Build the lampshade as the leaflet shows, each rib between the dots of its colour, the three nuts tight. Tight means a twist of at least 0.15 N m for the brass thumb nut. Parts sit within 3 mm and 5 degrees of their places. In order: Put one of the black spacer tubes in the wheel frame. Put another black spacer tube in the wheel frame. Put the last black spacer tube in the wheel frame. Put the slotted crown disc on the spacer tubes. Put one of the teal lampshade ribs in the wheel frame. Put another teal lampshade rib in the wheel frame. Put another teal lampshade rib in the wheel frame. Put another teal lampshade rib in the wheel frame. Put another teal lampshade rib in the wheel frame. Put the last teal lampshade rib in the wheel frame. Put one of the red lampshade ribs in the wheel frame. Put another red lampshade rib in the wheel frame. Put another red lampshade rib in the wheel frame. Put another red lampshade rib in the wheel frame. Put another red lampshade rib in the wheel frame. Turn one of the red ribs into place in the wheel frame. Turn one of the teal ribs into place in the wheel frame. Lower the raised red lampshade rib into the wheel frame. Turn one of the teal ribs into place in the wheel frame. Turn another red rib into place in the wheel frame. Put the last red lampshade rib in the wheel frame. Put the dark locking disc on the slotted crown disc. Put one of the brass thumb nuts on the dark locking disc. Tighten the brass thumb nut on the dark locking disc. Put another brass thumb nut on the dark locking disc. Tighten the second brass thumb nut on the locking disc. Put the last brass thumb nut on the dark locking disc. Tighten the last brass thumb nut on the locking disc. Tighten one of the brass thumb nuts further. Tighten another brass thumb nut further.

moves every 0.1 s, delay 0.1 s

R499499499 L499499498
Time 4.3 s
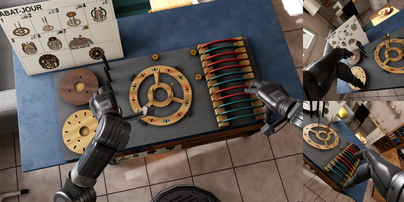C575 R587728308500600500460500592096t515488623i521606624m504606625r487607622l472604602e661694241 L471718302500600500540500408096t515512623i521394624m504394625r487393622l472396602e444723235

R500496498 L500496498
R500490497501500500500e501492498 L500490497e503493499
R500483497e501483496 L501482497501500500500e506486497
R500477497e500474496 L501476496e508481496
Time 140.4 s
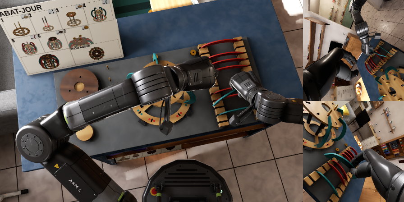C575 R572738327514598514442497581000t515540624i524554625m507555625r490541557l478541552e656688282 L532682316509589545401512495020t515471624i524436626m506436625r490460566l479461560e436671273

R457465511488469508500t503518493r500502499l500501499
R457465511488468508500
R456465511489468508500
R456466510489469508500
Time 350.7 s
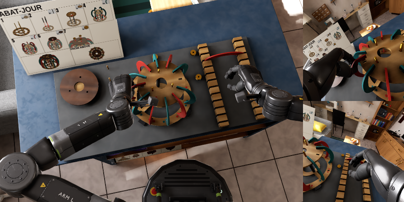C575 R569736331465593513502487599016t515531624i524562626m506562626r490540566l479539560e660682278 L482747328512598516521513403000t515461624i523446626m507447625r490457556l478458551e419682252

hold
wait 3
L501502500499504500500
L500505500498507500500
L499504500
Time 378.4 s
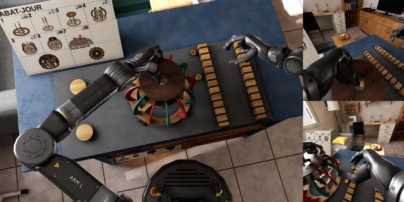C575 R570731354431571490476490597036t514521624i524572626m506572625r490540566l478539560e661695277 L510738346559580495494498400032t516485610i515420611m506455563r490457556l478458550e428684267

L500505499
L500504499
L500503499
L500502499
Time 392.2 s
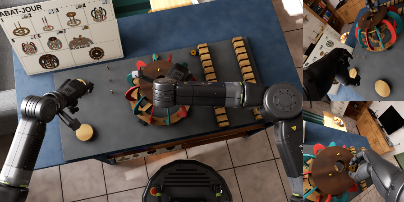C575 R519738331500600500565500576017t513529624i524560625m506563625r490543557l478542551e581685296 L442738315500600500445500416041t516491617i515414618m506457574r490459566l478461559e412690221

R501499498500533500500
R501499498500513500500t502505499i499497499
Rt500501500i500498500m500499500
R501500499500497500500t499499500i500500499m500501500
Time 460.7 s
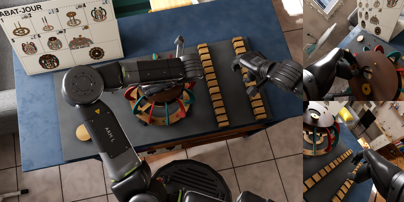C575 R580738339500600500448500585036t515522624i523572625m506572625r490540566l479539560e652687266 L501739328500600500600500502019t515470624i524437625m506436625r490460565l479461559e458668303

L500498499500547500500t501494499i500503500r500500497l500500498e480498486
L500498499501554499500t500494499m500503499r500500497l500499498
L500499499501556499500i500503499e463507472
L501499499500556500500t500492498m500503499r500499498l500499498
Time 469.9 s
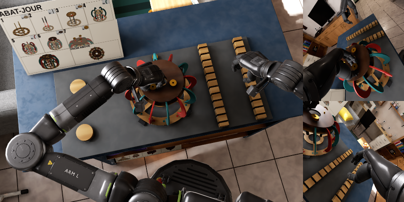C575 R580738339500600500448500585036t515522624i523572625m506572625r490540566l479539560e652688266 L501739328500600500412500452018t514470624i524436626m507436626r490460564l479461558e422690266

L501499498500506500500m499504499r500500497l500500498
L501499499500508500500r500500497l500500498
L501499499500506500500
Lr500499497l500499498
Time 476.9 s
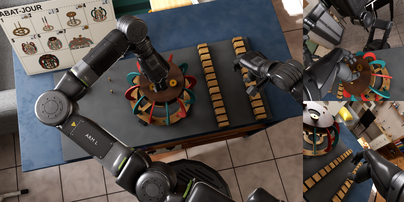C575 R580738339500600500448500586036t515522624i523572625m506572625r490540566l479539560e643689258 L502730332500600499432501573036t515479624i524428625m506428625r490460566l479461560e439688296

L502498545497479501500
L502498549497477501500
L502498551498476501500
L502502550498477501500
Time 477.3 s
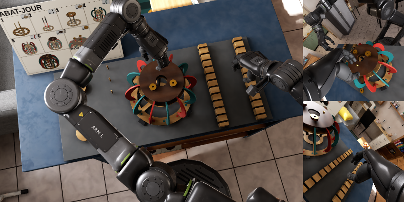C575 R580738339500600500448500586036t515522624i523572625m506572625r490540566l479539560e643689258 L502730352500600494412503548036t515479624i524428625m506428625r490460566l479461560e446686304

L502509548498477501500
L502521542498479502500e520500518
L502532535498482502500e520502516
L501540525499485501500
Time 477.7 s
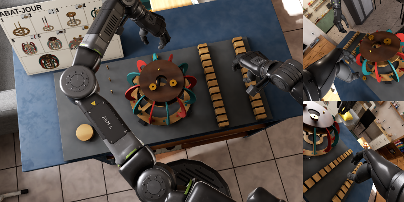C575 R580738339500600500448500586036t515522624i523572625m506572625r490540566l479539560e643689258 L503738370500599489402502520036t515479624i524428625m506428625r490460566l479461560e455686312

L501546518500488501500
L501549513500491500500
L502549510500492500500
L501550505500494501500
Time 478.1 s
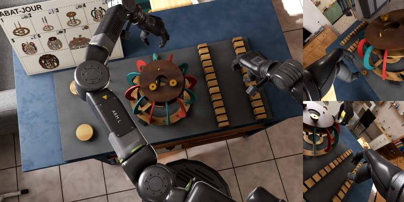C575 R580738339500600500448500586036t515522624i523572625m506572625r490540566l479539560e643689258 L503759377502599488400502505036t515479624i524428625m506428625r490460566l479461560e461693316

L501548500501496501500
L501539496501498500500
L500527496
L501514497
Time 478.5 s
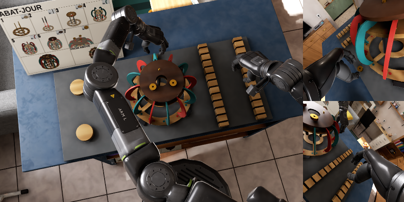C575 R580738339500600500448500586036t515522624i523572625m506572625r490540566l479539560e643689258 L504776377502599488400502501036t515479624i524428625m506428625r490460566l479461560e464701317

hold
hold
L500498498
hold
hold
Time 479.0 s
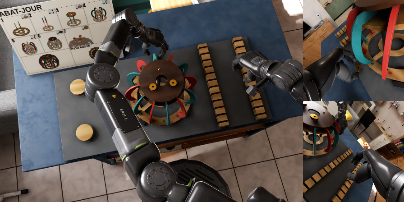C575 R580738339500600500448500586036t515522624i523572625m506572625r490540566l479539560e643689258 L504777377501599488400502501036t515479624i524428625m506428625r490460566l479461560e464701317

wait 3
L501497498
hold
L501498498
hold
hold
L500506497
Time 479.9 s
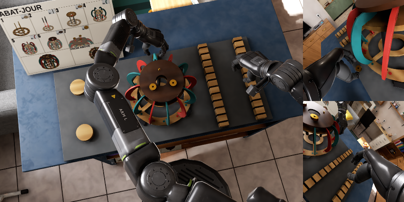C575 R580738339500600500448500586036t515522624i523572625m506572625r490540566l479539560e643689258 L504777377501599488400502501036t515479624i524428625m506428625r490460566l479461560e464701317

L501514496
L501517497
L501515498t500497500i500502500m500503500
L500508498t500495500i500504500m500505500
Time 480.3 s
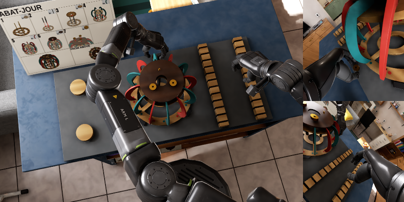C575 R580738339500600500448500586036t515522624i523572625m506572625r490540566l479539560e643689258 L504783376501599488400502501036t515479624i524428625m506428625r490460566l479461560e466705317

L500502498t500495500m500505500
Lt500495500i500504500m500505500
Lt500496500i500504500m500505500
Lt500496500i500504500m500505500
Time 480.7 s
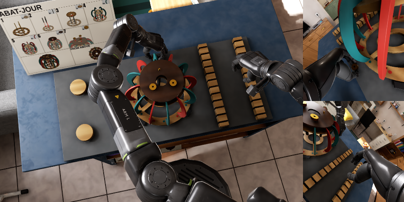C575 R580738339500600500448500586036t515522624i523572625m506572625r490540566l479539560e643689258 L504784376502599488400502501024t515473624i524433625m506434626r490460566l479461560e466705317

Lt500496500i500504500m500505500
Lt499496500i500504501m500506500
Lt499501499i500504500m500501499
Lt500495498i500501499m500503498r500500499
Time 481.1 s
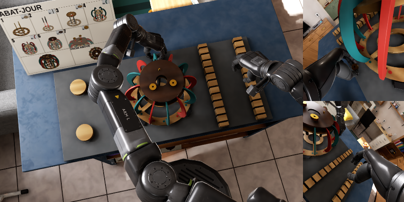C575 R580738339500600500448500586036t515522624i523572625m506572625r490540566l479539560e643689258 L504784376502599488400502501019t515471625i524437626m506437626r490460566l479461560e466705317

Lt501490498i499501499m500504498r500500497l500499498
Lt502486497i499503499m500506498l501500497
Lt501488497i499504499r500500497l501499497
L501497498i499506498m500507498r500500497l501499497
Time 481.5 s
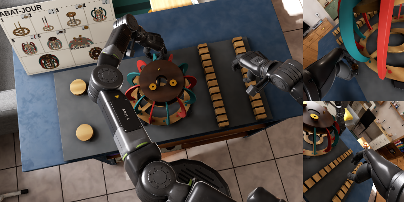C575 R580738339500600500448500586036t515522624i523572625m506572625r490540566l479539560e643689258 L504784376502599488400502501017t516469624i523436625m506437625r490460564l479461557e466705317

L501495498t500491497i499505498m500506498r500500497
L501490499t500493498i500504499m500505498r500500497l500500498
L500485499r500499497l500500498
L500485499t500492498l500500498
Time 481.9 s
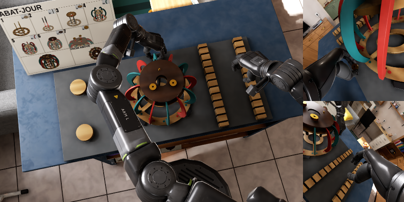C575 R580738339500600500448500586036t515522624i523572625m506572625r490540566l479539560e643689258 L504783376501599488400501501018t516469624i523437625m506437625r490460560l479460555e465704317

L500491498r500499498l500499498
hold
L501498499
Lm500504499r500499499l500499499
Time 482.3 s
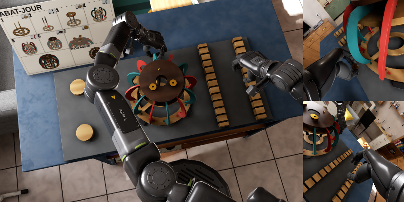C575 R580738339500600500448500586036t515522624i523572625m506572625r490540566l479539560e643689258 L504780376501599488400502501018t516469624i524437625m506437625r490459558l478459552e464703317

hold
hold
L500484503
L499469507500499500500
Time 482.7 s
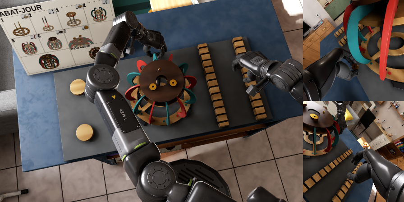C575 R580738339500600500448500586036t515522624i523572625m506572625r490540566l479539560e643689258 L504779376501599488400502501018t516469624i524437625m506437626r490458557l478458551e464702317

L499453506500491500500
L499446502500482500500
L499442494500473501500
L501443487500467501500
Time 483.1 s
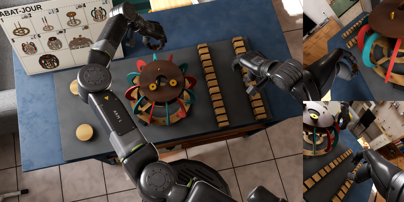C575 R580738339500600499448500586036t515522624i523572625m506572625r490540566l479539560e643689258 L503760379503599488401501483018t516469624i524437625m506437626r490458557l478458551e453693310

L502442482500464500500t501491498i499504499m500505498r499499499
L503444481500463499500t501490498i499505499m499506498
L504452482500462500500t501489497i499505498m499507497
L504462482500462500500
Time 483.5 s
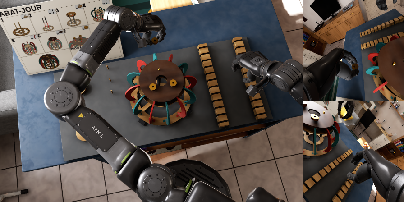C575 R580738339500600500448500586036t515522624i523572625m506572625r490540566l479539560e643689258 L504737372508599492422501437017t516469624i524437625m506437626r490457556l478458551e439690296

L503473482500461500500m500506498
L502484482500461500500
L502493483500462500500
L503497483500462500500
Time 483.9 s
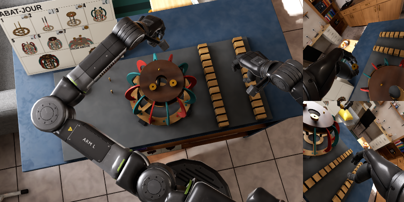C575 R580738339500600500448500586036t515522624i523572625m506572625r490540566l479539560e643689258 L505728366511599498468502405017t516469624i524437625m506437626r489457556l478458551e435690290

L503498483500461500500
L503498483500461501500
L503499483500462501500
L504499482500461501500e520492526
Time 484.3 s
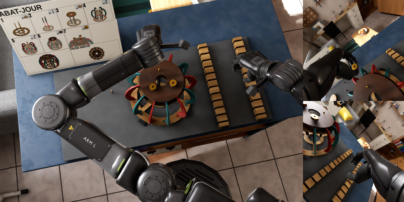C575 R580738339500600500448500586036t515522624i523572625m506572625r490540566l479539560e643689258 L506727359510599505523502403017t516469624i524437625m506437626r489457556l478458551e438689295

Re499498500 L504499482499461501500e524490528
L504499483499462501500e528490527
L503499484499467501500
L503499486499472501500e522488518
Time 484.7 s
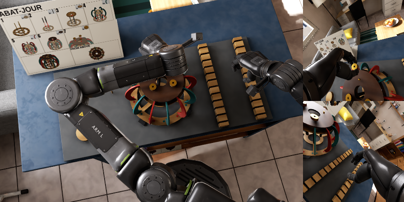C575 R580738339500600499448500586036t515522624i523572625m506572625r490540566l479539560e643689258 L507727353507599509565503424017t516469624i524437625m506437626r489457556l478458551e446686304

L503499487498473500500e522476515
L503499486499470500500e523461512
L502499485499467501500e525459510
L501502487500472501500e521474508
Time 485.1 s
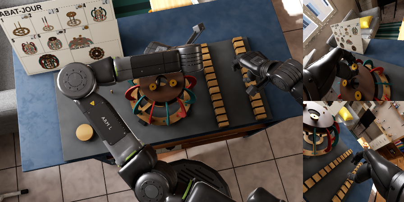C575 R580738339500600500448500586036t515522624i523572625m506572625r490540566l479539560e643689258 L508727347502599511593502463017t516469624i524437625m506437626r489457556l478458551e458672311

L501507491500482501500t499489497e513491506
L500507495499492500500
L500503498
hold
